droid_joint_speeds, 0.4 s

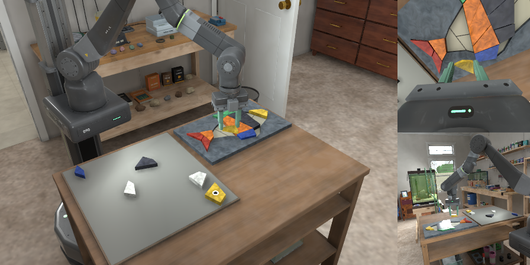R joints -33 52 68 0 59 61, 592 272 74, 0 0 -100, 46 89 0, 46. Torso joints 483. Base. Camera 1300 -426 719, -65 52 -56, 64 77 -3

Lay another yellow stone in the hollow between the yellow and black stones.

[-0.42, 0.13, -0.21, 0.00, 0.08, 1.49, 0.67, 0.000, 0.000, 0.000, 0.000]
